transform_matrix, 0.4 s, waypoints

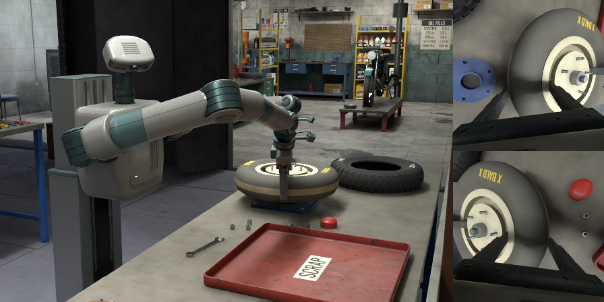R 518 255 866, -10 40 -91, 23 -88 -41, 103. L 444 527 864, 11 -40 -91, 23 -88 42, 102. Base. Camera 1064 -1474 1354, -40 90 -20, 91 40 0
right matrix: 0.968 0.227 -0.104 0.518 0.250 -0.884 0.395 0.255 -0.002 -0.409 -0.913 0.866; gripper: 0.103
left matrix: 0.968 0.226 0.108 0.444 0.251 -0.880 -0.403 0.527 0.004 0.417 -0.909 0.864; gripper: 0.102
base: 0.000 0.000 0.000

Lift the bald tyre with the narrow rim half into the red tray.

right matrix: 0.968 0.229 -0.104 0.518 0.251 -0.885 0.392 0.254 -0.002 -0.406 -0.914 0.873; gripper: 0.063
left matrix: 0.966 0.236 0.109 0.443 0.260 -0.883 -0.391 0.528 0.005 0.406 -0.914 0.872; gripper: 0.062
base: 0.000 0.000 -0.001
